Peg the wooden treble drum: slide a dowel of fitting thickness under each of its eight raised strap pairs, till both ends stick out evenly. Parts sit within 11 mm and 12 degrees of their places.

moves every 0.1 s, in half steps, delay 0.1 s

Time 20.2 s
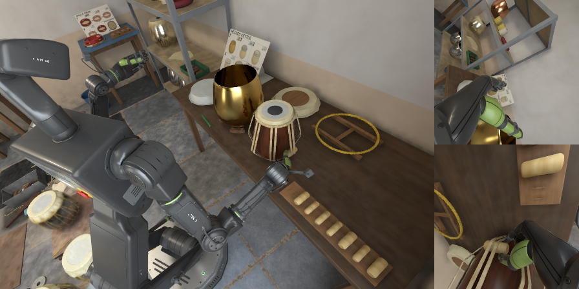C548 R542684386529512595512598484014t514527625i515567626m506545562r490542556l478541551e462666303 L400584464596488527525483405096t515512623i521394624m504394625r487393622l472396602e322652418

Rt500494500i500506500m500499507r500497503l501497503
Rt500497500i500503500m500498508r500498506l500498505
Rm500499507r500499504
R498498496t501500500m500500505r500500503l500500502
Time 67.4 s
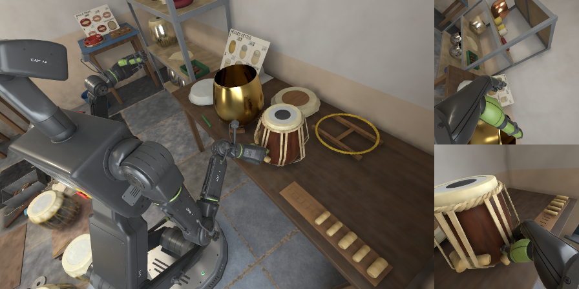C548 R516677392535571561587500450000t520546623i517554621m506545563r489543556l478542551e451670308 L399584464596488527525483405096t515512623i521394624m504394625r487393622l472396602e322652418

hold
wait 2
Ri504479489
hold
hold
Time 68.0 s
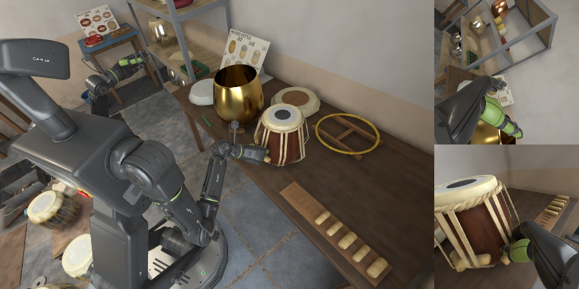C548 R516677392535571562587500451000t520546623i517554621m506545563r489543556l478542551e451670308 L399584464596488527525483405096t515512623i521394624m504394625r487393622l472396602e322652418

R488494479502524497500e500502503
R473492462504544495500e502502507
R460492453504536495500e492500491
R453490450502518497500e476498472
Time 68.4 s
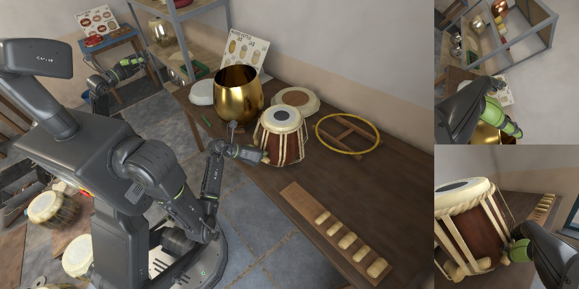C548 R514677388547569555576500436000t520546623i518556621m506545563r489543556l478542551e451670308 L401585465596489527525483405096t515512623i521394624m504394625r487393622l472396602e322652418

R450490450i503477489e471496466
R451490456e474494465
R454492461e485492464
R456492462e485492464
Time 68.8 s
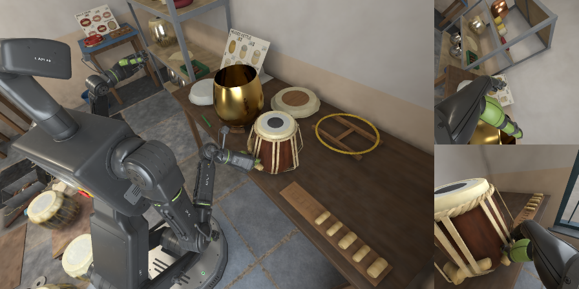C548 R505677381548569555575500434000t520546623i518556621m506545563r489543556l478542551e447669300 L400584464596488527525483405096t515512623i521394624m504394625r487393622l472396602e322652418

R458492466e481494468
R463492470
R480494483
R499498494
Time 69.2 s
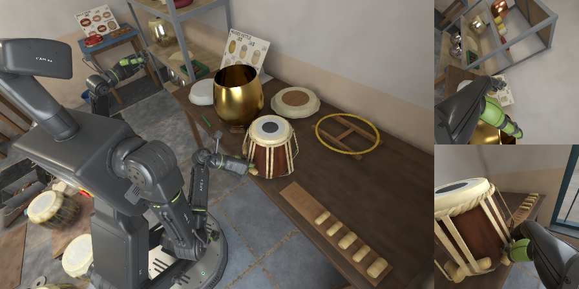C548 R500677377548569554575500434000t520546623i517556621m506545563r489543556l478542551e444668296 L400584464596488527525483405096t515512623i521394624m504394625r487393622l472396602e322652418

R512498491500498497500
R518498483498494499500
R528500473498490499500
R534500468500486500500
